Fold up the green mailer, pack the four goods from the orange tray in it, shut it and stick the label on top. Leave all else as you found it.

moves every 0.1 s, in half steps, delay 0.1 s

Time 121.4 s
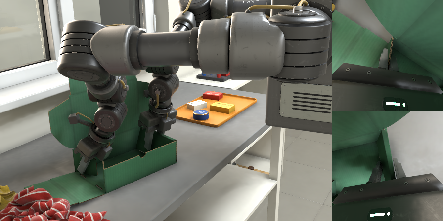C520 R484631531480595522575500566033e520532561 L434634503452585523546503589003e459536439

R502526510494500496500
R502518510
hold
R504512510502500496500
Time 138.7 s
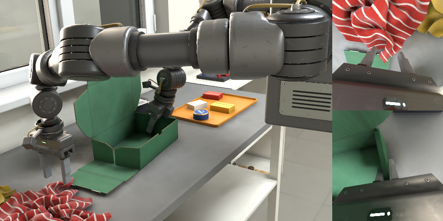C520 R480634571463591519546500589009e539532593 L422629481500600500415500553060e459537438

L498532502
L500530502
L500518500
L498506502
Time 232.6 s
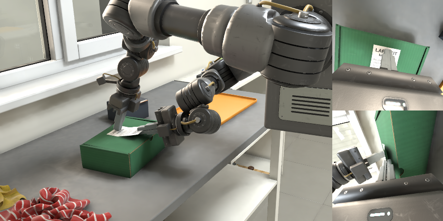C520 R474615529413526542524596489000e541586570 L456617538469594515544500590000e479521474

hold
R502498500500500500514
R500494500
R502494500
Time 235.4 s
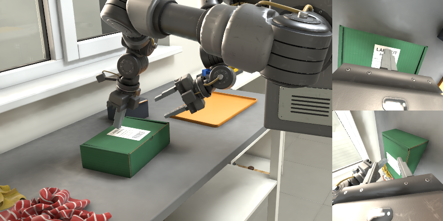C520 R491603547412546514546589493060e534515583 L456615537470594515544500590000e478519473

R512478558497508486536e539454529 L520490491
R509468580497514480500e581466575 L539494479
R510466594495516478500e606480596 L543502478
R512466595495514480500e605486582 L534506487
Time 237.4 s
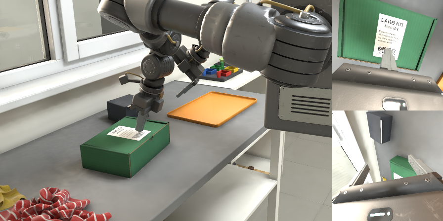C520 R495592577430567523564574480110e565505608 L474615529469594515544500590000e477517471

L500504500
L500482500500500500540
L500470498500500500540
L498464494500500500540
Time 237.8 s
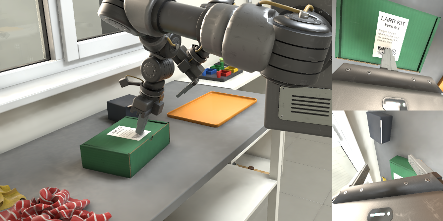C520 R495592577430567523564574480110e564505608 L474616529470594515544500590000e477517471

L497462476500500500540
L492460456500500500540e484456459
L486454433500500500540
L483446417500500500540
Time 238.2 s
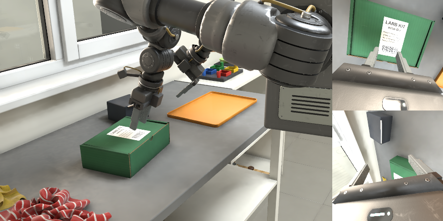C520 R495592577430567523564574480110e564505608 L473609525469594515544500590056e475511466

L483440409500500500539
L483440409
L483444413
L485448419
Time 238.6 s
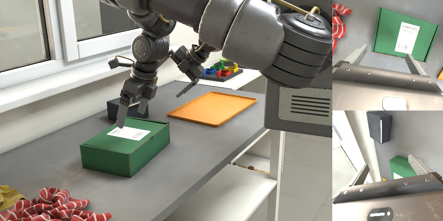C520 R495592577430567523564574480110e565505608 L470597507469594515544500590110e470500449

L487456431e495460426
L490466446
L493478466
hold
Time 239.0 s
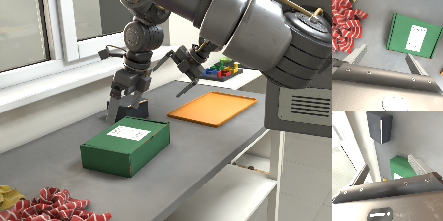C520 R495592577430567523564574480110e565505608 L467588492469594515544500590110e468492434

hold
hold
hold
hold
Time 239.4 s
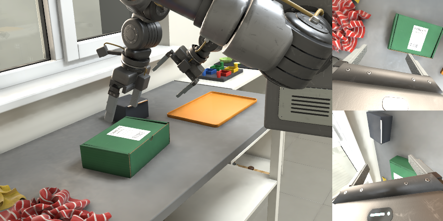C520 R495592577430567523564574480110e565505608 L467587491469594515544500590110e468491432

hold
hold
hold
hold
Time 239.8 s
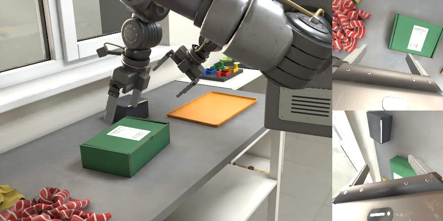C520 R495592577430567523564574480110e565505608 L467587491469594515544500590110e468491432

hold
hold
hold
hold
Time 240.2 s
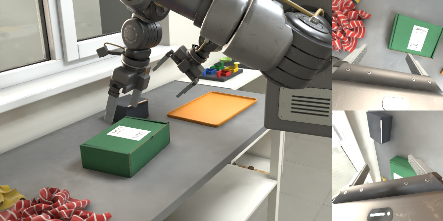C520 R495592577430567523564574480110e565505608 L467587491469594515544500590110e468491432

hold
hold
hold
hold
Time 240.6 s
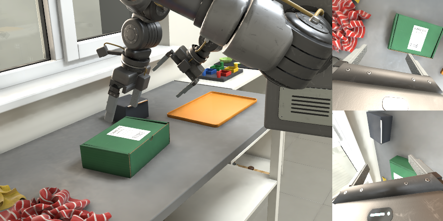C520 R495592577430567523564574480110e565505608 L467587491469594515544500590110e468491432

done
